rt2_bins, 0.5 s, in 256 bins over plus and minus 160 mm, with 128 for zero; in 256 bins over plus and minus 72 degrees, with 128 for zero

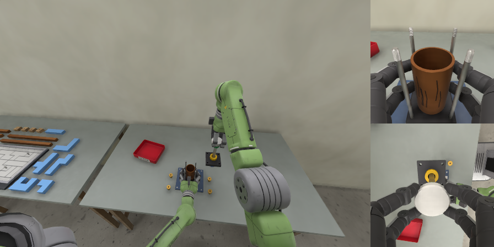R 567 -102 370, 0 1 -100, -100 1 0, 32, tips 20 -24 145, 18 24 145, -18 23 145, -18 -23 145. L 554 19 93, 97 -1 -25, -1 -100 0, 46, tips 19 31 146, 18 -31 146, -18 -31 146, -18 31 146. Base. Camera 119 7 845, 76 7 -64, 10 -100 0

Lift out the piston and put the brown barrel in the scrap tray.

0 134 36 128 128 128 128 220 127 128 128 129 128 128 129 128 128 129 128 129 128 128 128 128 128 128 192 128 128 128 128 128 128 128 128 128 128 128 128 128 128 128
